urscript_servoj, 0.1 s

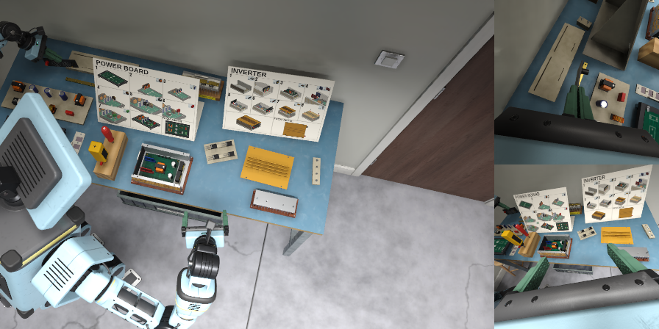R joints 41 65 28 113 -76 91 -17, 428 -413 377, 58 58 -57, 71 -71 1, 110. L joints 108 79 -93 77 -56 63 -62, 524 520 158, 39 -46 -80, -76 -65 0, 2. Torso joints 450. Base. Camera 222 -666 1738, 29 19 -94, 67 -74 6
servoj([0.7106, 1.1321, 0.4906, 1.9782, -1.3333, 1.5877, -0.2951]) # right
rq_move(0) # right
servoj([1.8846, 1.3859, -1.6318, 1.3446, -0.9853, 1.0924, -1.0809]) # left
rq_move(250) # left
set_torso([0.450])
set_base([0.000, 0.000, 0.0000])

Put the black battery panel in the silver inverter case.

servoj([0.7091, 1.1305, 0.4935, 1.9779, -1.3333, 1.5889, -0.2962]) # right
servoj([1.8855, 1.3864, -1.6315, 1.3459, -0.9865, 1.0930, -1.0795]) # left
rq_move(254) # left
set_base([0.003, -0.027, 0.0380])
